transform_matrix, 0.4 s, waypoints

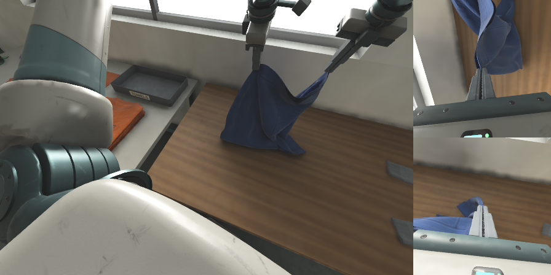R 779 -55 1139, 30 12 -95, 20 -98 -6, 2. L 649 168 1145, 37 -3 -93, -91 -20 -35, 3. Base. Head 32 54. Camera 119 40 1429, 50 31 -81, 53 -85 0
right matrix: 0.933 0.199 0.299 0.779 0.170 -0.978 0.119 -0.055 0.316 -0.061 -0.947 1.139; gripper: 0.002
left matrix: 0.175 -0.914 0.366 0.649 -0.980 -0.199 -0.029 0.168 0.099 -0.354 -0.930 1.145; gripper: 0.003
base: 0.000 0.000 0.000
head: 0.558 0.941

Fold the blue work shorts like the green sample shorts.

right matrix: 0.944 -0.045 0.327 0.783 -0.084 -0.991 0.107 -0.071 0.319 -0.129 -0.939 1.172; gripper: 0.000
left matrix: 0.179 -0.909 0.377 0.656 -0.982 -0.191 0.005 0.172 0.068 -0.371 -0.926 1.177; gripper: 0.000
